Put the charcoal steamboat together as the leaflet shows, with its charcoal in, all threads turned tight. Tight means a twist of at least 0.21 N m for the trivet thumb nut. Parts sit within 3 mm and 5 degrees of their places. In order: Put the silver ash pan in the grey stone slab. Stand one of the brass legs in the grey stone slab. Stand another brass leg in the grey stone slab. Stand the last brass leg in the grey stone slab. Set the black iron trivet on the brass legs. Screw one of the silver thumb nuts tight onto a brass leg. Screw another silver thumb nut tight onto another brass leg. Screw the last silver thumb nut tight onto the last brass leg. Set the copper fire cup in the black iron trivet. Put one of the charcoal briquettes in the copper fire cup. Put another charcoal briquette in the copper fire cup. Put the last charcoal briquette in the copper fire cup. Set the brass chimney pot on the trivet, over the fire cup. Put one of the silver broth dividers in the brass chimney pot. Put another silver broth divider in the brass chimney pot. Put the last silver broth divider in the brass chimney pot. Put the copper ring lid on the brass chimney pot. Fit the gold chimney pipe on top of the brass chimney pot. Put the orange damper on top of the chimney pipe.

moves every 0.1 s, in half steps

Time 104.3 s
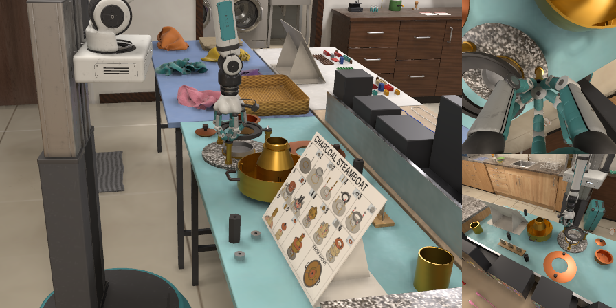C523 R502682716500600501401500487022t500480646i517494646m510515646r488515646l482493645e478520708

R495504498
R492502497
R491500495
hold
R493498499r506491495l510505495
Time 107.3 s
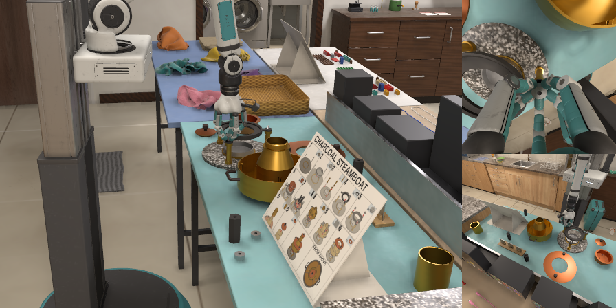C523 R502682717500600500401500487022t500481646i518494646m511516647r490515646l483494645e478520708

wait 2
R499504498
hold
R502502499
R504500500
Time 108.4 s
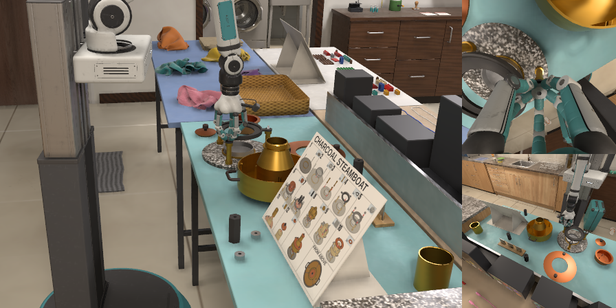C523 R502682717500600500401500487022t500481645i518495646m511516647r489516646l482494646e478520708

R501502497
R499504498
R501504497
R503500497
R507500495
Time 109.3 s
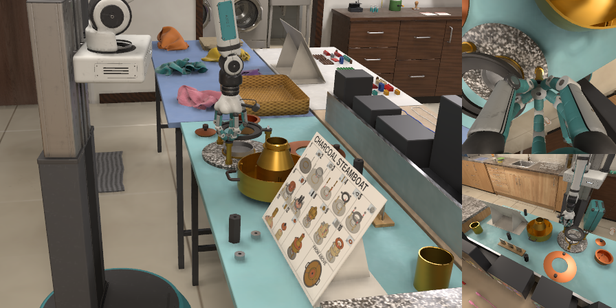C523 R502682716500600501401500487022t500481645i517495646m510516647r488516646l481494646e478520708

R499502498t500509496i490502496l510503495
hold
R501504497
hold
R501500493
R500500496
R499502498
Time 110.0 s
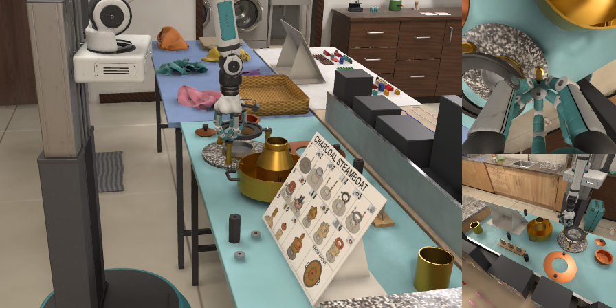C523 R502682716500600501401500487022t500481646i517495646m510516647r488516646l481494646e478520708

hold
R499504498
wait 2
R498502494
R499502492
R499500492
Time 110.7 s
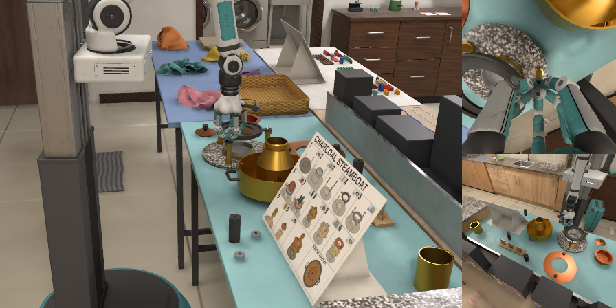C523 R502682716500600501401500487022t500481646i516495646m510516647r488515646l481494646e478520708

R497498493
R495500498t500509495i492503495m496487493r508490494l512504494
hold
R497502497
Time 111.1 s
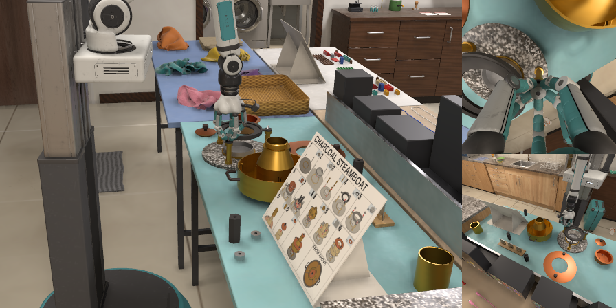C523 R502682716500600501401500487022t500480646i516494646m510515646r488515646l481493646e478520708

R497504497
R497504497
R498504494
R495502493
R495500493
R495500498
R495502498i492504496m497488494r507491495
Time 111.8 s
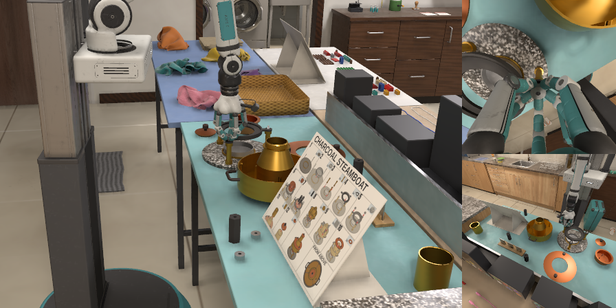C523 R502682716500600501401500487022t500480646i517494646m510515646r488515646l481493646e478520708

R497504497
R497504497
R497506497
R494504496
R494502496
hold
R497502497
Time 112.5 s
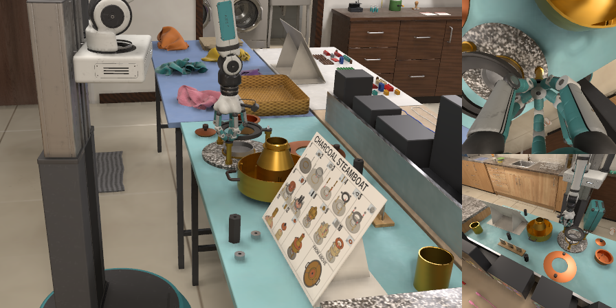C523 R502682717500600501401500487022t500480646i517494646m511515646r489515646l482493646e478520708

hold
R497504497
hold
R495502498
R492500497
R490500496
R490498496m495489494r505492495
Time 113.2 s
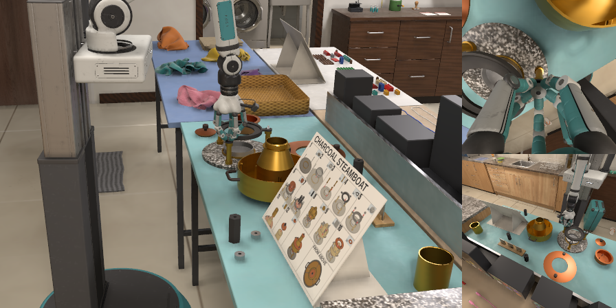C523 R502682717501600501401501487022t500479646i518493646m511514646r489514646l482493646e478520708

R493498499
hold
hold
R495498498500540500500
R495498498500580500500
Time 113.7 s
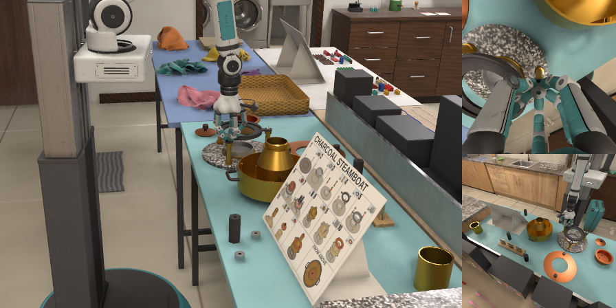C523 R502682717501600500400501498022t500479646i518493646m511514646r490515646l482493646e478520708

R495498498500598500500
R495498498501602502500
R496498500501604502500m494491495r503491496l511503494
R496498500498606501500
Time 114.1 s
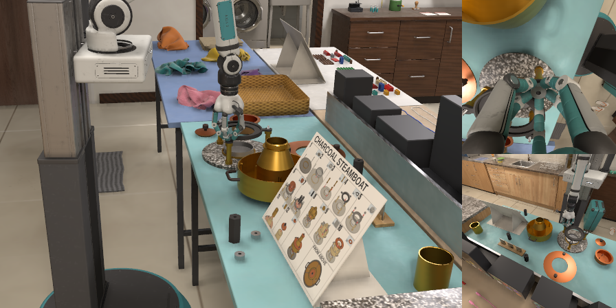C523 R502682717501600500424500565022t500480646i517493646m512514646r490515646l482494646e478520708

R497498497498604501500
R497498497500606500500
R497498497500606500500
R497498497500608500500
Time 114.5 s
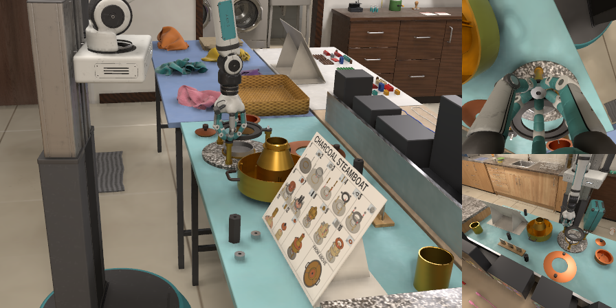C523 R502682717500600499489501599022t500480646i517494646m511515646r489515646l482494646e478520709

R497498497500608500500
R498498496500608500500t500510495i491505495m494490494r504490495
R498498496500610500500
R498498494500610500500
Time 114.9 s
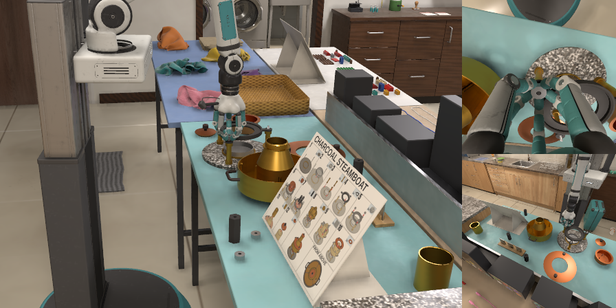C523 R502682717500600499563501577022t500480646i517494646m511515647r489515646l482494646e478520709

R498498494500610500500
R498498494500612500500
R496498495500614500500
R496498495498614501500
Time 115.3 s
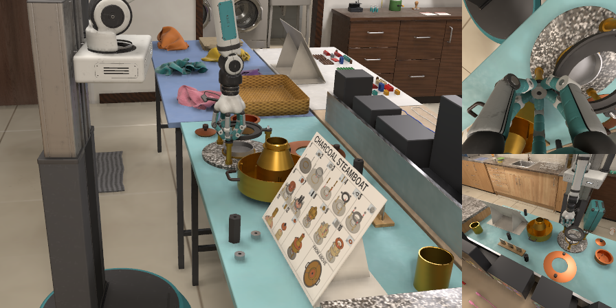C523 R502682717499600500600501508022t500481646i518494646m511516647r489515646l482494646e478520708

R495498493498614501500
R495500493500614500500m493489494r504489494l510502495
R495498493500614500500
R493498494500614500500
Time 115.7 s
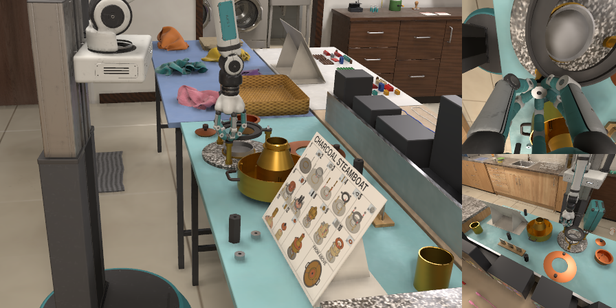C523 R502682716499600500573501432022t500480646i518494647m512515647r490515646l483494645e478520708

R493500494500616500500
R493498494500614500500i489505494r503490495
R491498495498610501500
R492500497499610503500
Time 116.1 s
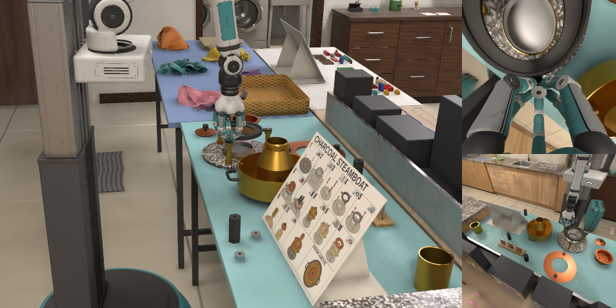C523 R502682716500600500500500400022t500480646i518494647m511515647r489514646l483493646e478520708

R492498497501610502500
R492498497500608500500
R492500497500606500500
R492498497500586500500
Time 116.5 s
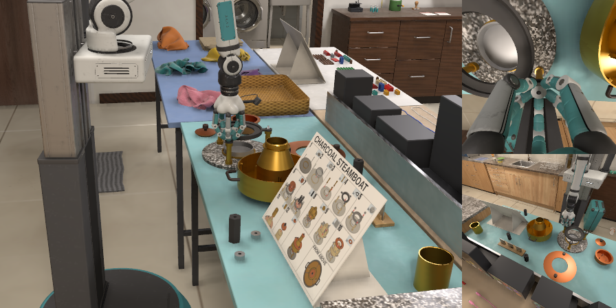C523 R502682716500600501429501429022t500480646i518494646m511515647r489514646l483493646e478520708

R492498497498546501500
hold
R492498497501502502500
hold
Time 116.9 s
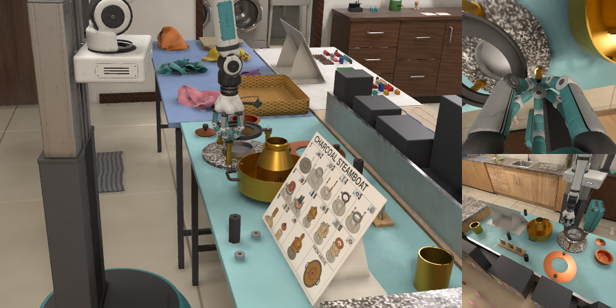C523 R502682717500600500417500445022t500480646i518494646m511515647r489514646l483493646e478520708

Rm494490494r504492496l510505495
hold
Rt500506497i494503497m497495497r502495498l505503497
Rt500501500i499500500m500499500r500499500l501500500
R492496497t500499500i501500500m500501500r499500500l499500500
Rm500501500r499501500l499500500
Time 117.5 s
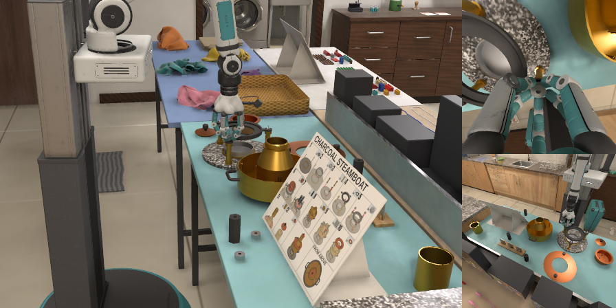C523 R501682716500600501416500445024t500477647i520492647m511515647r488514646l481492646e478520708

R495496498500480500500t500500499i500501499
R497494497500440500500t500500499i500501499m501501500r499502500l499500499
R498492496500410500500t500498499i502500499m502503500r498503500l497499500
R501494497500396500500l497499500
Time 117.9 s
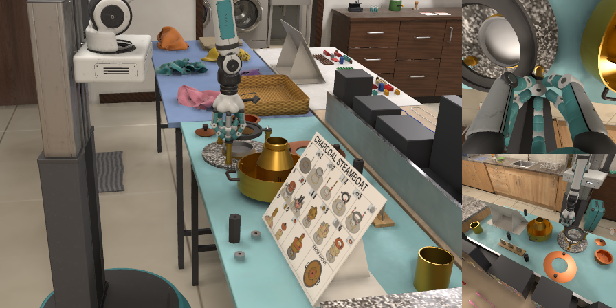C523 R501681716500600500442500418027t500476647i522493647m512517647r487516646l480492646e477519708

R499498498500392500500l498499500
R499500498501392502500i500499499
R499498498501392502500t500501500i501499500m501501500r499501500
R499498498500390500500m501501500
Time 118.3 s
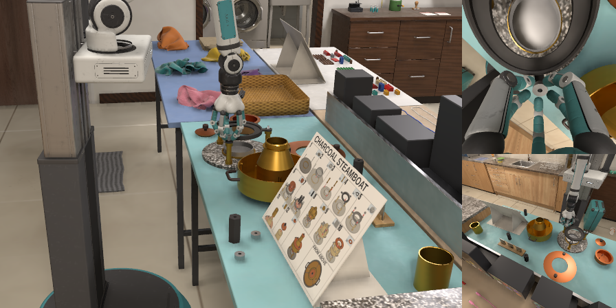C523 R501681716499600500518500402031t500475646i524492646m513519647r486518646l478491646e477520708

R500498500502388499500
R500498500502386499500m501501500r500501500l499501500
R499498498500386500500r500502500
R497498497500386500500t500499500
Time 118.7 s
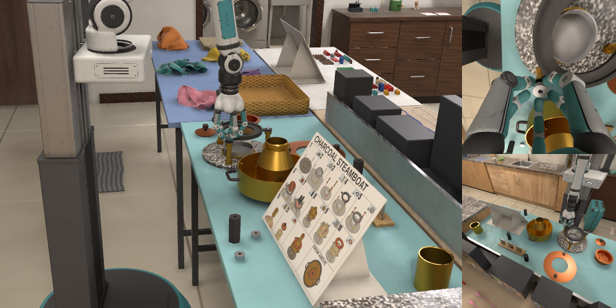C523 R501681716499600499585501447032t500476646i524492646m514520647r486519646l478492646e477520708

R497498499500388500500l499501501
R499498498500388500500l499500501
R499498498501388502500
R499498498501388502500i500501500
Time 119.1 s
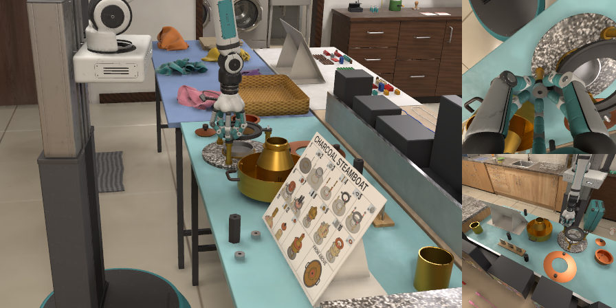C523 R501681716499600499597501526034t500475646i524492646m514520647r486520646l477492647e477519708

R497498499500390500500
R497498499500392500500
R497498499500392500500
R499498498502394499500
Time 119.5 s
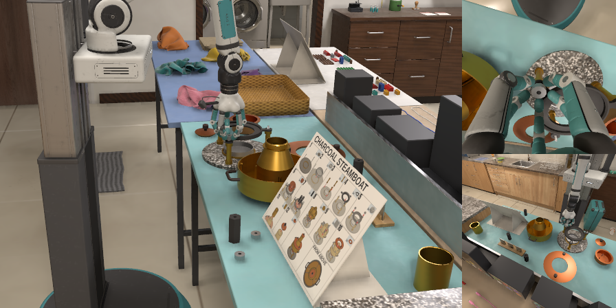C523 R501681717500600499539501592034t500475646i524493646m514520647r486520646l477492647e477519709

R498498496502396499500
R498498496500396500500
R497500499500396500500
R497500499500398500500
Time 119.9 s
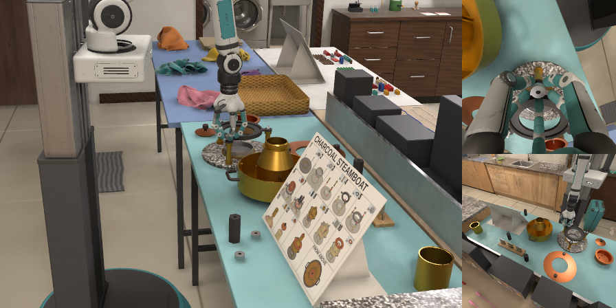C523 R501681717501600500465501594034t500475646i524493646m514520647r486520646l477492647e477519708

R497498497500398500500
R498498496500396500500
R499498498500396500500
R499498498500398500500
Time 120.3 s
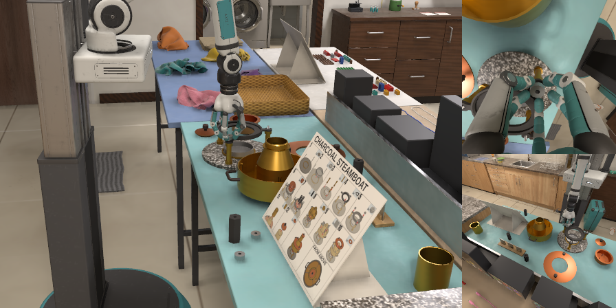C523 R501681716501600500410501544034t500475646i524493646m514520647r486520646l477492647e477519708

R497498499500398500500
R497498499501400502500
R499498498501430502500
R498498496500470500500
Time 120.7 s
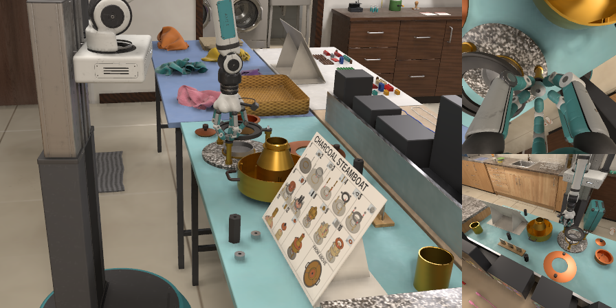C523 R501681716500600500401500487034t500475646i524493646m514520647r486520646l477492647e477519708

hold
hold
R499500498m499499500l501501500
R499502498t500503501i496501501m497496500r502497501l505502500
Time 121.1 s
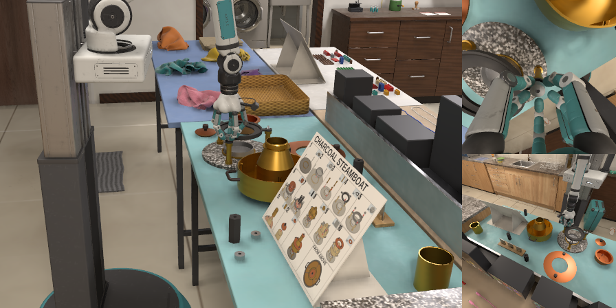C523 R501681716500600500401500486033t500475646i524493646m514520647r486520646l477492647e477519708

Rt500504501
R497500499502508499500t500504500i495501500m497496500r503496500l505502500
R497498499502542499500t500506500i494502500m497495500r504495500l501500500
R497498497500580500500t500501499i494502499m497495499r504495499l500500499
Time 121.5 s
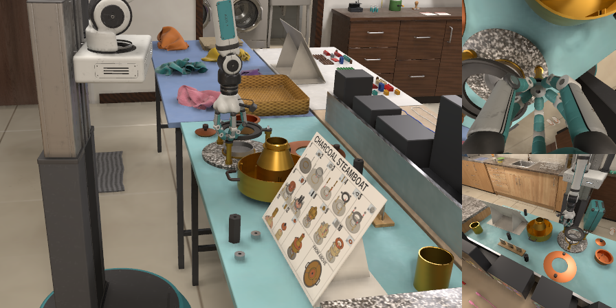C523 R501681717500600501400500507024t500479648i519494648m511515647r489516647l479494648e477520708

R498500496500600500500i499501499m498497499
R498500496500602500500t500504498i496501498r502498498l505501498
R499498498500602500500t500508497i493502496m496495496r504494496l510502496
R499498498498604501500t500511496i489503494m493491494r507490493l515503493
